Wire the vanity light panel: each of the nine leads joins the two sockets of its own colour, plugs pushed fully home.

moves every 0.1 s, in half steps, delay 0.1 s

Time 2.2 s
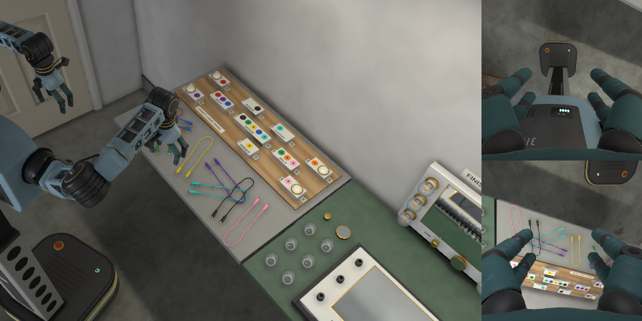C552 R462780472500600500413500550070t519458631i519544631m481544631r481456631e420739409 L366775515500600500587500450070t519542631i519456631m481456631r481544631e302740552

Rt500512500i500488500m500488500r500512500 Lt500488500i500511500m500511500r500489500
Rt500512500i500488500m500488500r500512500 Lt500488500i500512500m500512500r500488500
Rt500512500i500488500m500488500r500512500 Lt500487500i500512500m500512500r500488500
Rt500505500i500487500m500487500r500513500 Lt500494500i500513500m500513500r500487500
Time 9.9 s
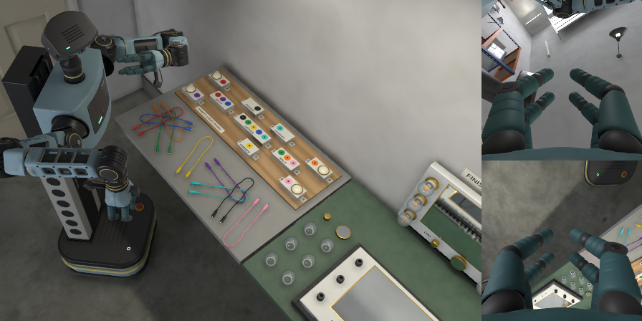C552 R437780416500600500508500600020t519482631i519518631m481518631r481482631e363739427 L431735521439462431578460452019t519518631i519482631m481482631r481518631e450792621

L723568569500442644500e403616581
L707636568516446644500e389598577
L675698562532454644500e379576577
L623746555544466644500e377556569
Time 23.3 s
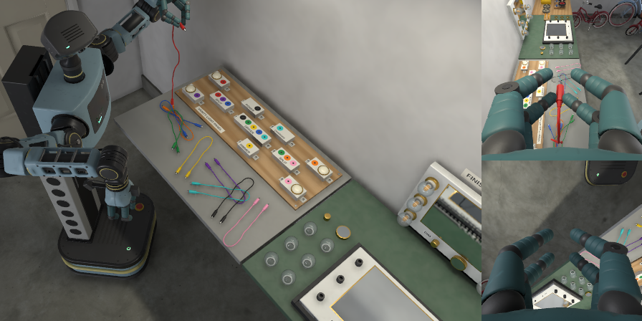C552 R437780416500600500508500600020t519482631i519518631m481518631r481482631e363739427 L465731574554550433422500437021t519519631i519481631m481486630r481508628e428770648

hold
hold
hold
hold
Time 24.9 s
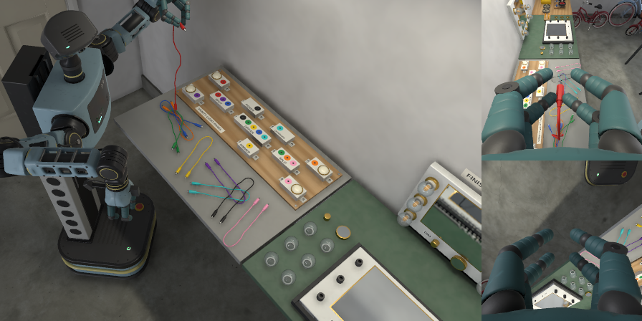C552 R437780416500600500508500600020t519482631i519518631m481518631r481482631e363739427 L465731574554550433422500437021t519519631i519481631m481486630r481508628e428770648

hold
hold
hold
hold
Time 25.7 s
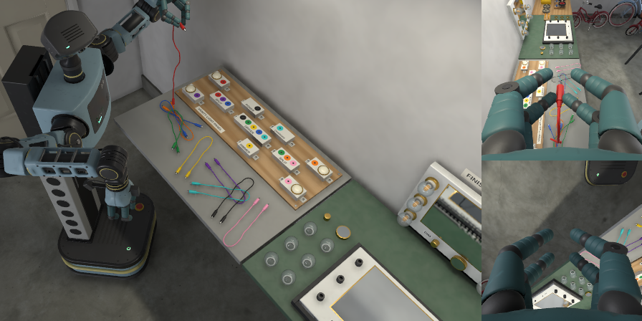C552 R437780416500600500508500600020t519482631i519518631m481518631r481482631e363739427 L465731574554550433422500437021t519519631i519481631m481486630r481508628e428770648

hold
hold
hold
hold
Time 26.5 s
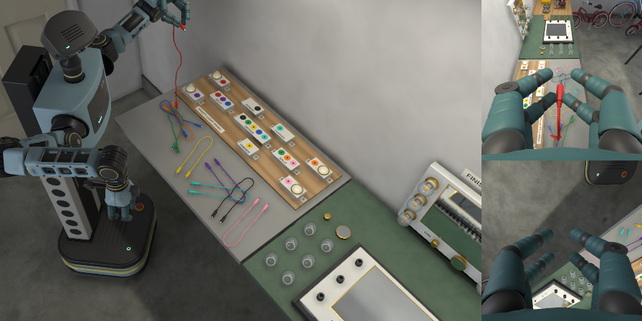C552 R437780416500600500508500600020t519482631i519518631m481518631r481482631e363739427 L465731574554550433422500437021t519519631i519481631m481486630r481508628e428770648

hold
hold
L498498500
L504500494500498500500
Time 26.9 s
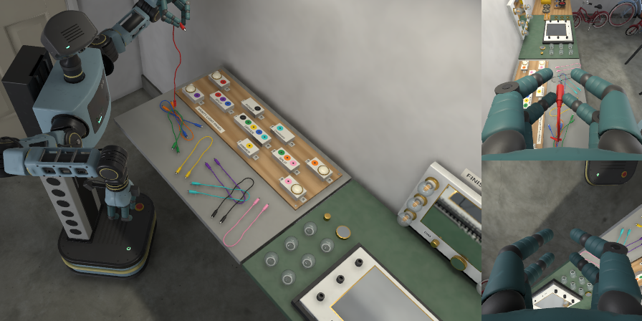C552 R437780416500600500508500600020t519482631i519518631m481518631r481482631e363739427 L465731574554550433422500437021t519519631i519481631m481486630r481508628e428770648

L512504486500496500500
L526508470498492500500
L539512454498488498500
L555516435498484498500
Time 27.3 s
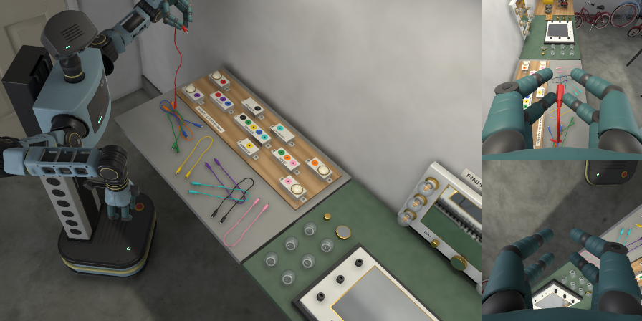C552 R437780416500600500508500600020t519482631i519518631m481518631r481482631e363739427 L468732571556550434424499435021t519519631i519481631m481486630r481508628e429770647

L567520421498480496500
L575524411496478496500
L579524407496478496500
L579526407496476496500
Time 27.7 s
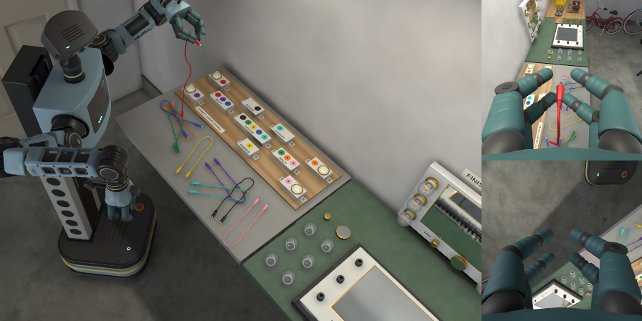C552 R437780416500600500508500600020t519482631i519518631m481518631r481482631e363739427 L482737555565548441433499426021t519519631i519481631m481486630r481508628e439767638

L577532411498476496500
L569552425500472498500
L559576443502470502500e528504458
L540598474504470506500e516516482
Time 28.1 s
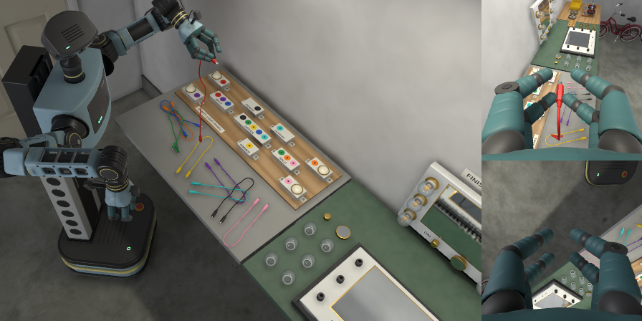C552 R437780416500600500508500600020t519482631i519518631m481518631r481482631e363739427 L495745542573548452445500416021t519519631i519481631m481486630r481508628e446766627

L518612502506470510500e506524502
L492614532506472514500
L473604554508474518500
L457590570508478520500
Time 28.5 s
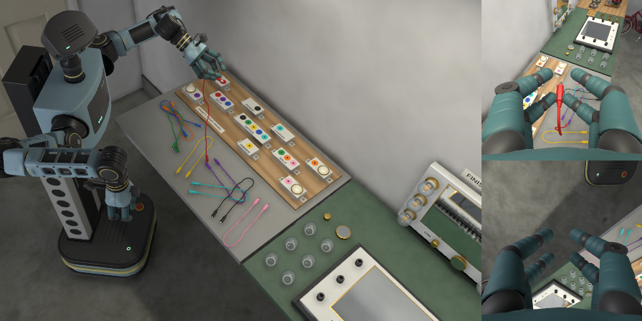C552 R437780416500600500508500600020t519482631i519518631m481518631r481482631e362739427 L497764545577555467460500408021t519519631i519481631m481486630r481508628e445771630

L445578581508480522500
L437568587508482522500
L433560591508482522500
L431552593508482522500e445510563
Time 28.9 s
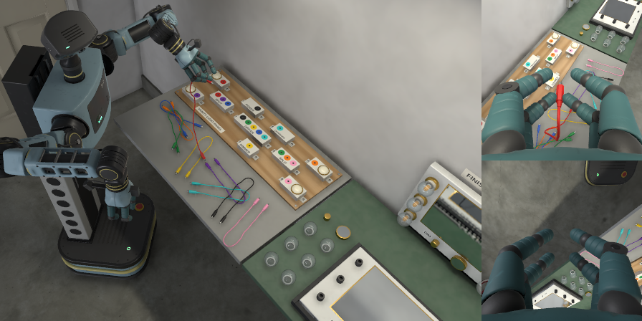C552 R437780416500600500508500600020t519482631i519518631m481518631r481482631e362739427 L488776557573564476470499405021t519519631i519481631m481486630r481508628e441774637

L429550595506484524500
L431548595506484526500
L435552597506484528500
L445556599506484530500
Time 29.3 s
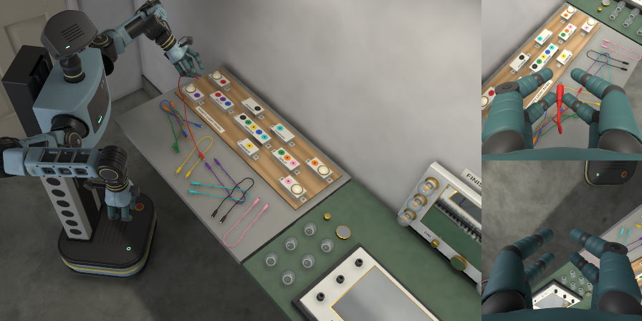C552 R437780416500600500508500600020t519482631i519518631m481518631r481482631e363739427 L476785573566573485479499402021t519519631i519481631m481486630r481508628e430777648

L455562603506482532500
L473568602506482538500
L489572602504482540500
L509576598505482544500
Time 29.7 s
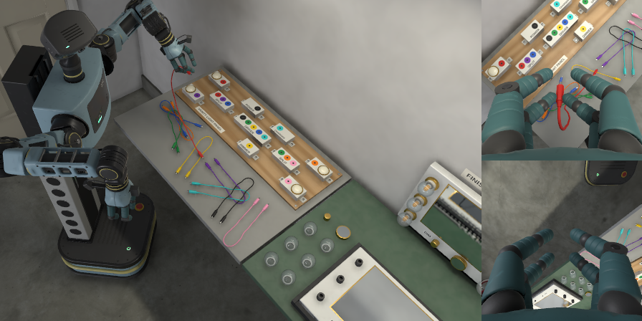C552 R437780416500600500508500600020t519482631i519518631m481518631r481482631e363739427 L469796590552585494489500401021t519519631i519481631m481486630r481508628e415780657

L523578592503482544500
L537578586503484544500
L547580581503486544500
L555582579502486542500
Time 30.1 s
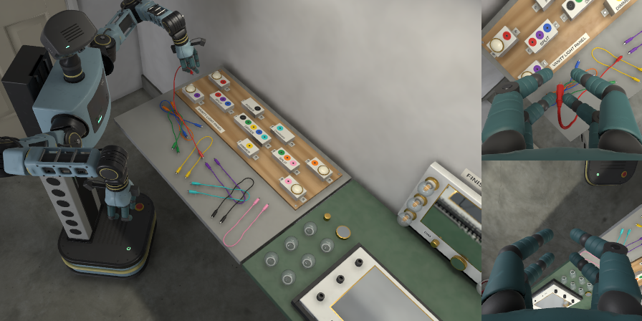C552 R437780416500600500508500600020t519482631i519518631m481518631r481482631e363739427 L474812608525597499500499400021t519519631i519481631m481486630r481508628e409783659

L561584577500488542500
L569586571500488540500
L577588565498492538500e576522463
L585588555498494534500
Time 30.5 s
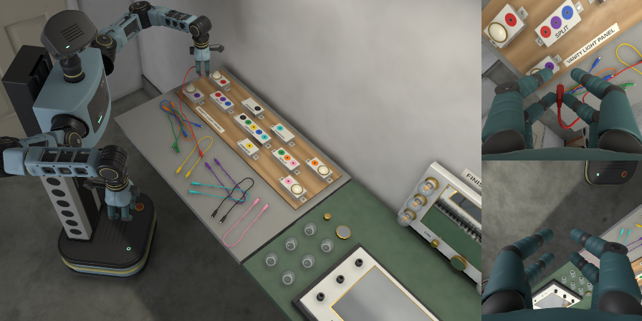C552 R437780416500600500508500600020t519482631i519518631m481518631r481482631e363739427 L484825619503600499507499400021t519519631i519481631m481486630r481508628e416786657

L589586545500498530500
L582586535500500526500
L570586525500500524500
L548580517500500520500
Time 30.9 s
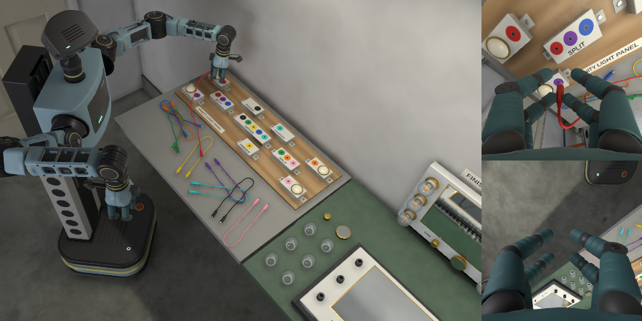C552 R437780416500600500508500600020t519482631i519518631m481518631r481482631e362739427 L499842628481598497509499400021t519519631i519481631m481486630r481508628e434791644

L528570510500500516500
L512552504500500510500
L504536500
L500518498502502502500
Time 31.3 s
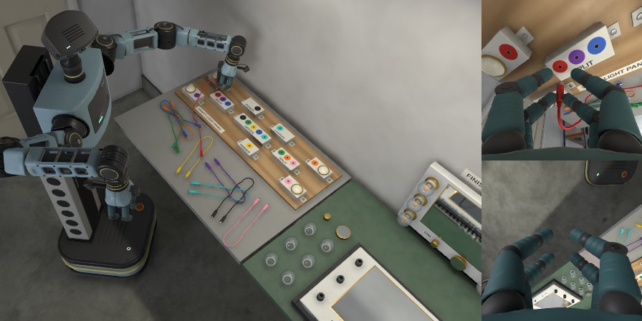C552 R437780416500600500508500600020t519482631i519518631m481518631r481482631e362739427 L503852629473596497509499400021t519519631i519481631m481486630r481508628e441794637

L500506498
L500500498
hold
hold
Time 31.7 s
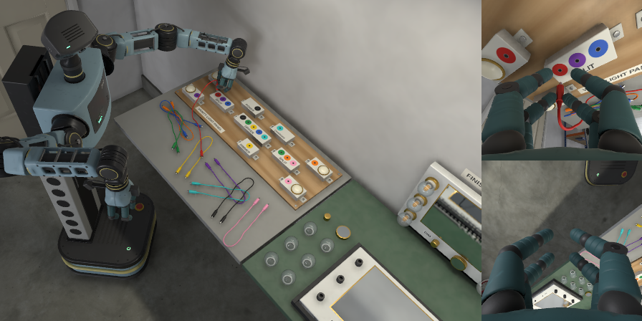C552 R437780416500600500508500600020t519482631i519518631m481518631r481482631e362739427 L503854629472596498508500400021t519519631i519481631m481486630r481508628e442795635

hold
L502508502
L506516504
L510524504
L510524504
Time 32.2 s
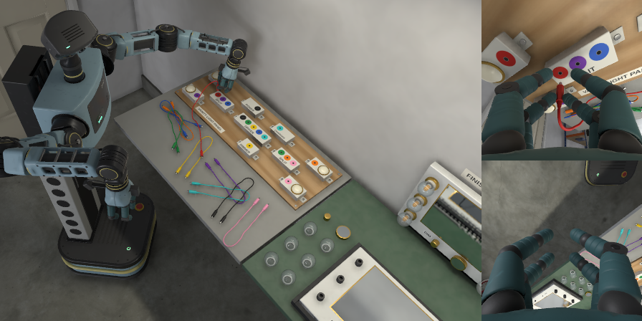C552 R437780416500600500508500600020t519482631i519518631m481518631r481482631e362739427 L504856629472596498508500400021t519519631i519481631m481486630r481508628e443796633

L506520502
L500516502
L496512500
L492508500
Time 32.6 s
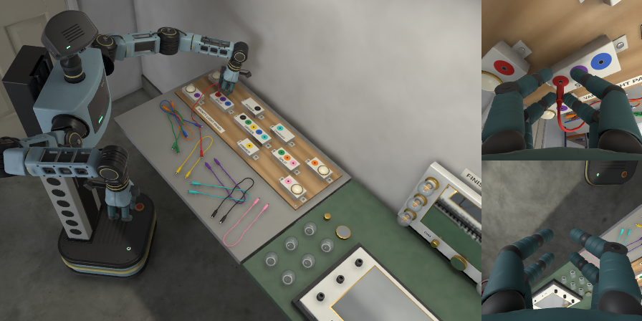C552 R437780416500600500508500600020t519482631i519518631m481518631r481482631e362739427 L505859630472596498508500400021t519519631i519481631m481486630r481508628e444797631

L490506500
L492506500
L496506498
L500508498
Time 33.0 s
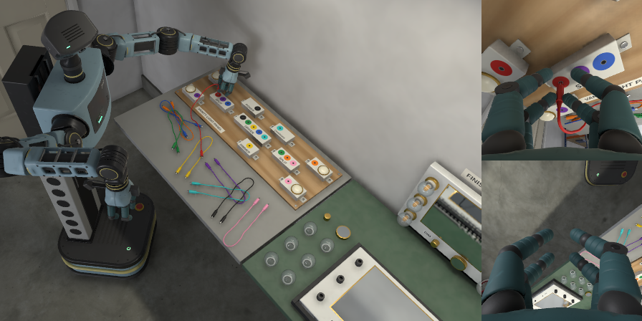C552 R437780416500600500508500600020t519482631i519518631m481518631r481482631e362739427 L504860630472596498508500400021t519519631i519481631m481486630r481508628e443798632

L500512500
L498516500
L498516500
hold
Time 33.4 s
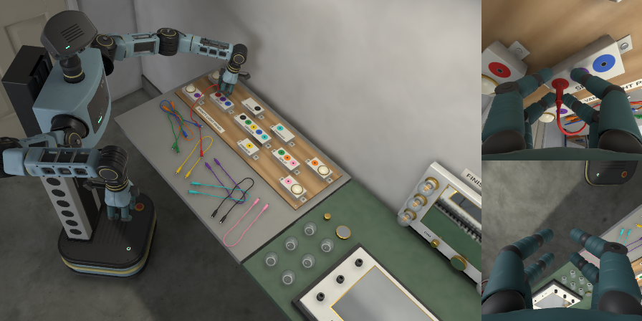C552 R437780416500600500508500600020t519482631i519518631m481518631r481482631e362739427 L504861629472596498508500400021t519519631i519481631m481485630r481507627e444798631

hold
hold
L498512502
L498514502
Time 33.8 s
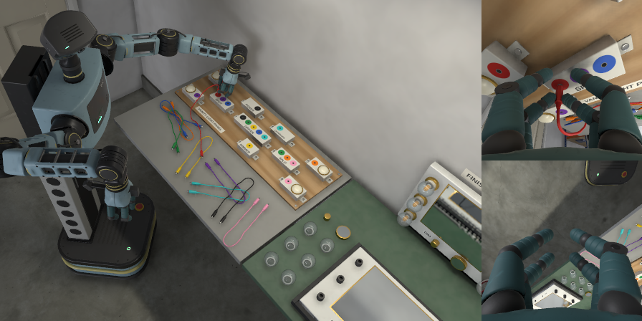C552 R437780416500600500508500600020t519482631i519518631m481518631r481482631e363739427 L504862629472596498508501400021t519519631i519481631m481485630r481507627e444798630

hold
L498514500
L498514500
hold
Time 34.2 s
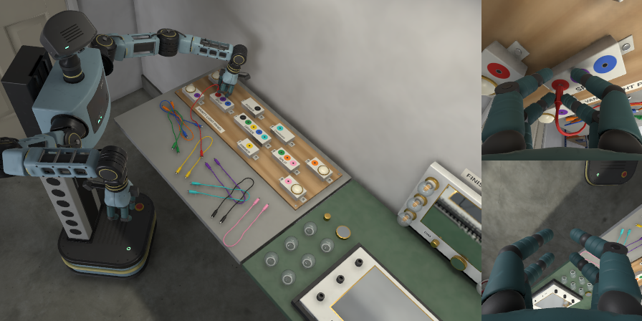C552 R437780416500600500508500600020t519482631i519518631m481518631r481482631e363739427 L504862629472596498508501400021t519519631i519481631m481485630r481506626e444799630

hold
L498506500m500510497r500493497
L498498502500500500500m500501500r500501500
L498496502t500502500i500498500m500498500r500502500
L498496502t500504500m500497500r500503500
L496490502t500503500i500498500
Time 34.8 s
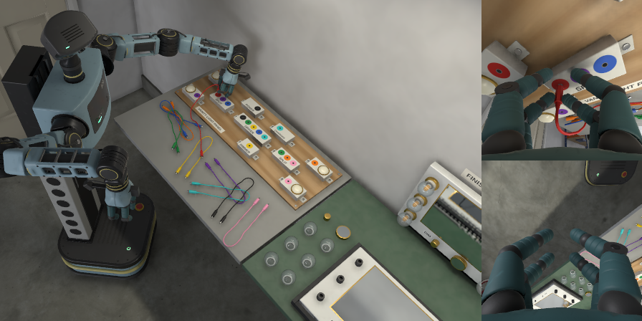C552 R437780416500600500508500600020t519482631i519518631m481518631r481482631e363739427 L504862629471596498508501400022t519519631i519481631m481483630r481508626e444798631

L496484502r500501500
L496480502498498498500m500501500
L498480502m500501500
Lm500500501r500505502
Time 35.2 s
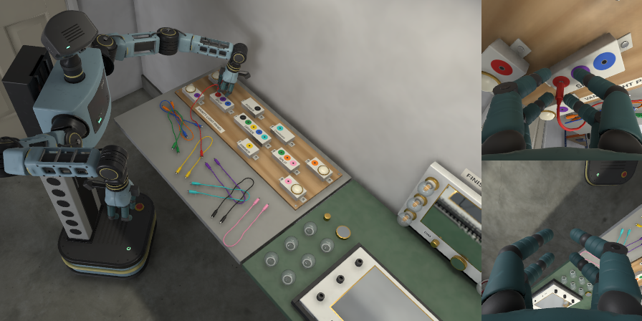C552 R437780416500600500508500600020t519482631i519518631m481518631r481482631e362739427 L504859630472596498509500400027t519522631i519479631m481481630r481510626e443798632

Lm500498501r500508503
Li500499500r500509504
Lm500498501r500508503
Lm500498500
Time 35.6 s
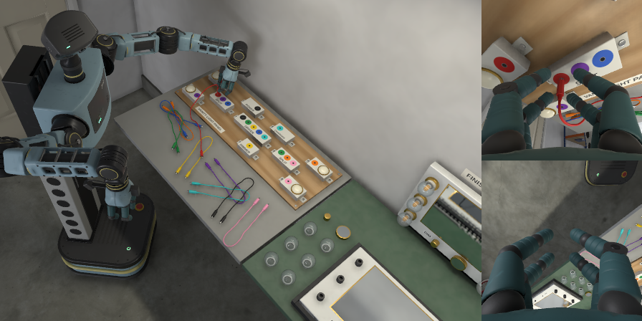C552 R437780416500600500508500600020t519482631i519518631m481518631r481482631e362739427 L504858630472596497509500400027t519522631i519479631m481480631r481516629e443797632

L496498500
L494498502m500499500
hold
L494500504r500501500
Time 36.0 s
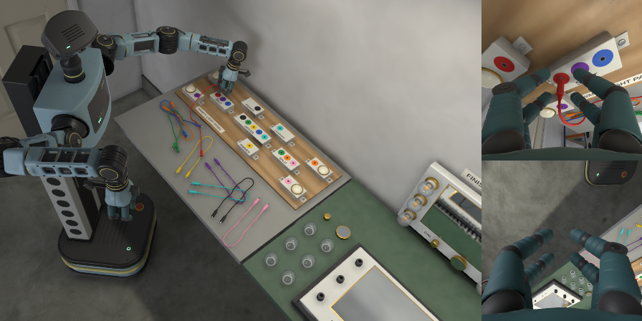C552 R437780416500600500508500600020t519482631i519518631m481518631r481482631e362739427 L504858630472596497509500400028t519522631i519478631m481479631r481521631e443797633

hold
L496500502
hold
hold
Lm500511499r500489500
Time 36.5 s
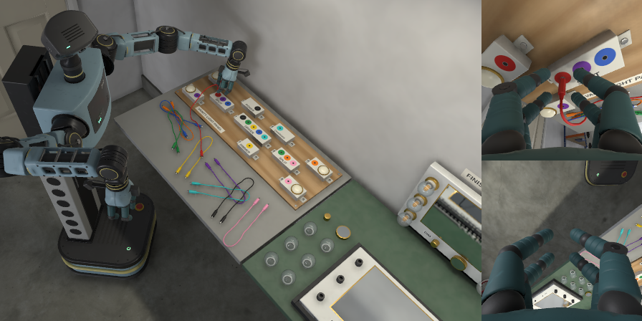C552 R437780416500600500508500600020t519482631i519518631m481518631r481482631e362739427 L504858630472596497509500400028t519522631i519478631m481479631r481521631e443797633

Lm500517495r500483495
Lm500517494r500483494
Lm500516493r500483493
Lm500515493r500485493
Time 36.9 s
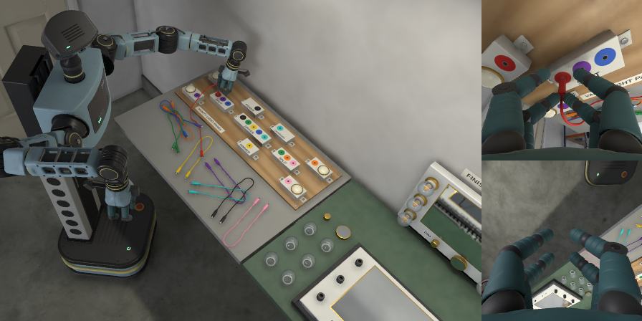C552 R437780416500600500508500600020t519482631i519518631m481518631r481482631e362739427 L504858630472596497509500400028t519522631i519478631m481491628r481509628e443797633

Lm500516491r500484491
Lr500484491
hold
Lm500516491
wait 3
L496498500
L496496500
hold
hold
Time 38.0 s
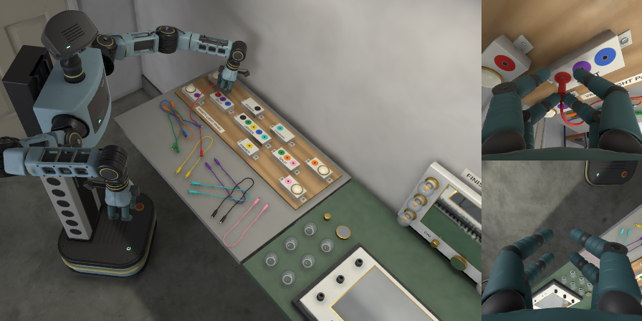C552 R437780416500600500508500600020t519482631i519518631m481518631r481482631e362739427 L503858630472596497509500400028t519522631i519478631m481491628r481509628e442797634

hold
L500500498
L502502496
L502510496
L500518498
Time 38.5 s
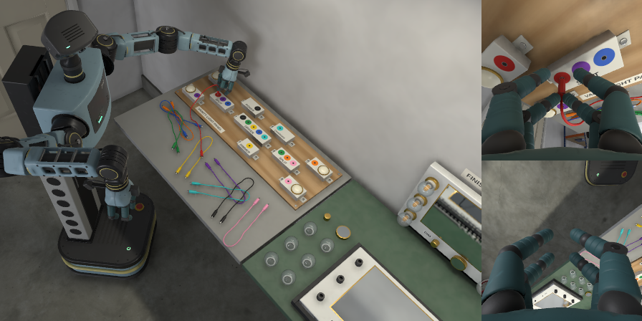C552 R437780416500600500508500600020t519482631i519518631m481518631r481482631e362739427 L504858630472596497509500400028t519522631i519478631m481491628r481508628e443797633

L498524500
L498528502
L498532504
L498534504
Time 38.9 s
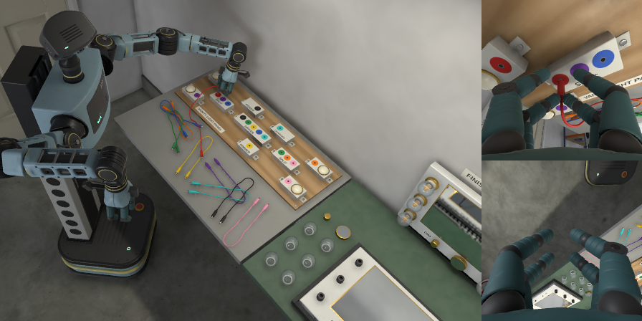C552 R437780416500600500508500600020t519482631i519518631m481518631r481482631e363739427 L504860629472596497509500400028t519522631i519478631m481491627r481508627e444798632

L498530504
L498528504
L498528504
hold
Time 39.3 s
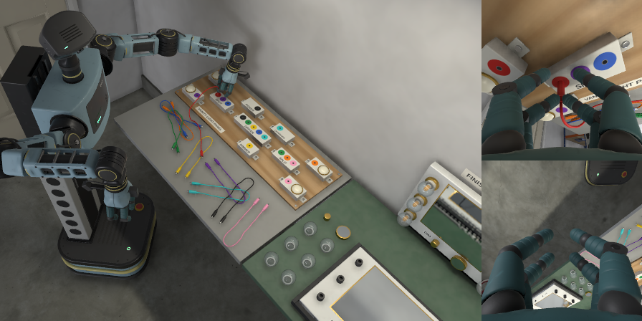C552 R437780416500600500508500600020t519482631i519518631m481518631r481482631e363739427 L504861630471596497509500400028t519522631i519478631m481491626r481508626e444799630

hold
L500512504
L500498504
L500490504
L500484502
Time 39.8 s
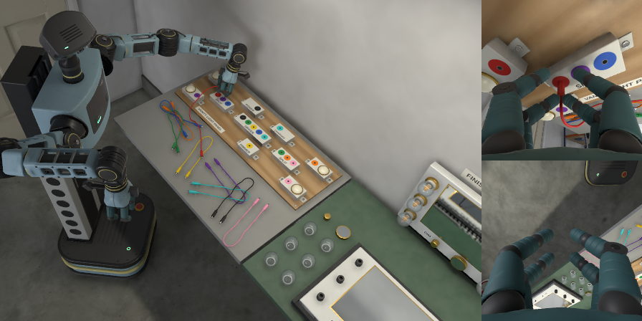C552 R437780416500600500508500600020t519482631i519518631m481518631r481482631e363739427 L504861630471596497509500400028t519522631i519478631m481491626r481508626e444798631

L498484502
hold
Lr500483491
hold
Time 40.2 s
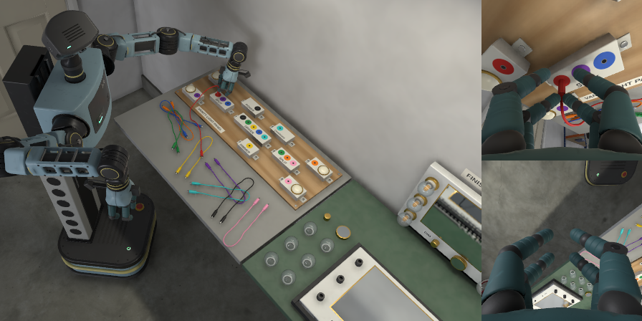C552 R438780417500600500508500600020t519482631i519518631m481518631r481482631e362739427 L504859630472596497509500400028t519522631i519478631m481491628r481509628e443798633

hold
L496494500t500502500i500498500m500482504r500518504
Lm500479504r500522504
L496496500m500476504r500524504
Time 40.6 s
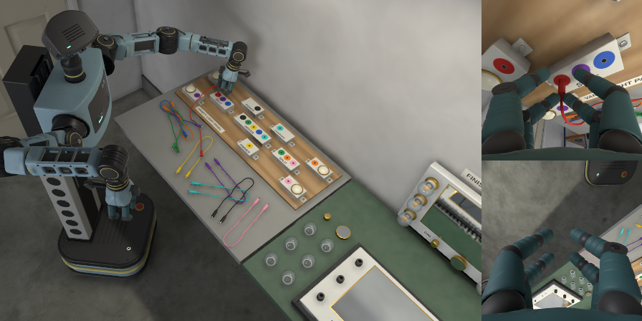C552 R437780416500600500508500600020t519482631i519518631m481518631r481482631e362739427 L504859630472596497509500400029t519523631i519477631m481487629r481512629e443798633

L498500500m500491501r500510501
L500492502m500501500r500499500
L498476502m500505499r500495499e500484504
L498446500
